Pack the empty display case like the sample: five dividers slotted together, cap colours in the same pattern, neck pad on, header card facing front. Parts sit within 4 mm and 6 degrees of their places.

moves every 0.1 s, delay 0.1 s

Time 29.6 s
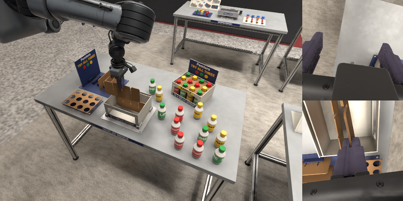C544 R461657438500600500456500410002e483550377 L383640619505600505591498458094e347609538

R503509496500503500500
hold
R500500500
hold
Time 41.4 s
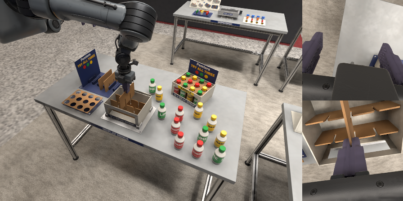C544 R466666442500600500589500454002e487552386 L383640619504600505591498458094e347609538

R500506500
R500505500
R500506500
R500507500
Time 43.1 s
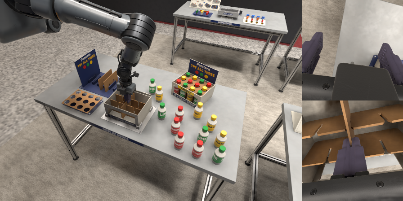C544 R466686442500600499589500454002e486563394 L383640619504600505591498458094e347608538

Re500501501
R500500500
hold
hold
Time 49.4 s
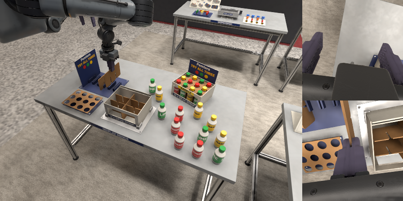C544 R444655474500600501589500454002e489557420 L383640619505600505591498458094e347608538

R519503453e505492446
R518505457e500496447
R515508462e497497453
R510510474
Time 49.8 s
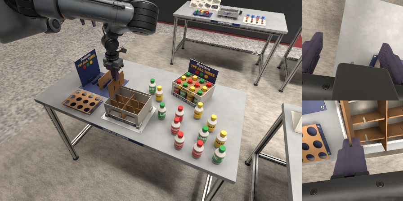C544 R451657454500600500589500454002e489554397 L383640619505600505591498458094e347608538

R506510485
R503506493
hold
hold
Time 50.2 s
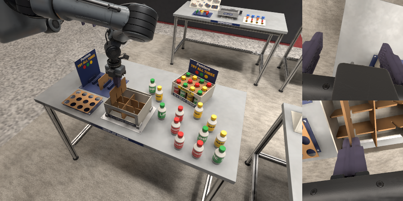C544 R454660448500600500589500454002e488555392 L383640619505600505591498458094e347608538

hold
hold
R501500501499500500500
R501500502498500501500
R500504502
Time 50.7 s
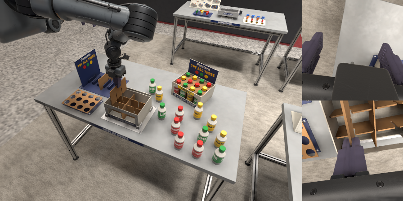C544 R454660448500600499589500454002e488555394 L383640619504600505591498458094e347608538

R500510501
R500516500
R500520500
R500523500
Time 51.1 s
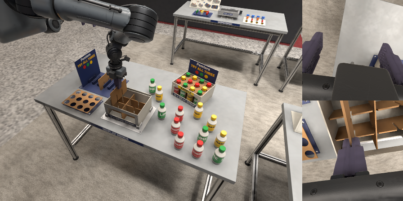C544 R454665448499600498589500454002e488558396 L383640619504600505591498458094e347608538

R500525499
R500524500
R500522501
R500525500
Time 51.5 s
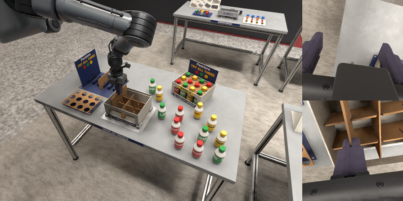C544 R454676448499600498589500454002e487563398 L383640619504600505591498458094e347608538

R500528499
R500522500
R500513500
R500506500e500501505
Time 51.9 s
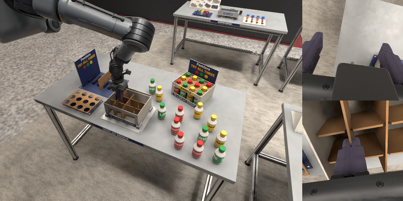C544 R454686448499600499589500454002e486568401 L383640619504600505591498458094e347608538

R500502500
hold
hold
hold
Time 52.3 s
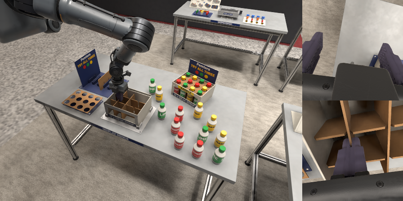C544 R454687448499600499589500454002e486568402 L383640619504600505591498458094e347608538

R500500500500500500540
R500500500500500500540
R500500500500500500540
R500500500500500500540
R500500500500500500540
R500500500500500500530
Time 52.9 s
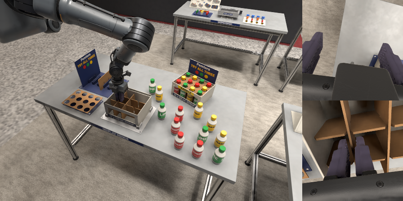C544 R454687448499600499589500454029e486568402 L383640619505600505591498458094e347608538

hold
hold
R500498500
R500489500
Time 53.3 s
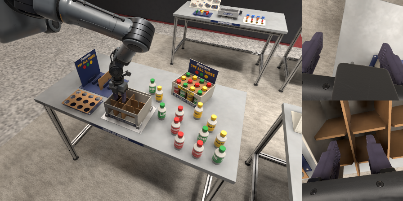C544 R454687448499600499589500454044e486568402 L383640619505600505591498458094e347608538

R500478500
R499466502
R496459508
R488465523
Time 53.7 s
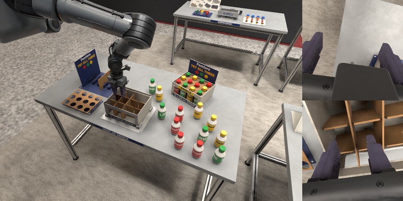C544 R453673450499600499589500454044e488562399 L383640619505600505591498458094e347608538

R480477537
R475488545e499504556
R475493546e494505559
R474496545e489507556
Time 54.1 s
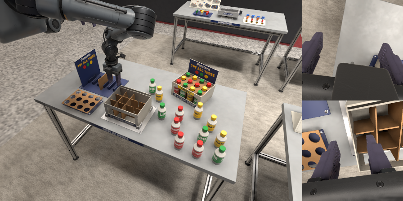C544 R444666468499600499589500454044e488563420 L383640619504600505591498459094e347609538

R474499546e485508553
R474501546501500499500
R475501546
R475504545
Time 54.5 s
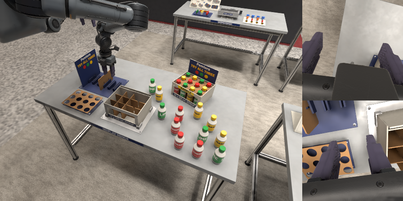C544 R434666489500600499589500454044e481566442 L383640619504600505591498458094e347608538

R475508545
R476515543
R478522539
R484528530501500500500
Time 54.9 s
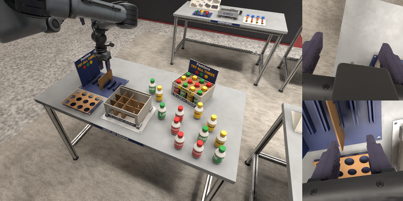C544 R424672508500600499589500454044e469572460 L383640619504600505591498458094e347608538

R490531519
R495526509
R498519503
R500510500
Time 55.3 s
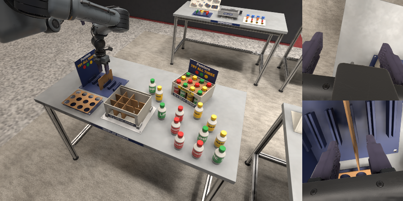C544 R421684514500600500589500454044e461578464 L383640619504600505591498458094e347608538

hold
R501500500
hold
R501501500500500500460
R501509500500500500460
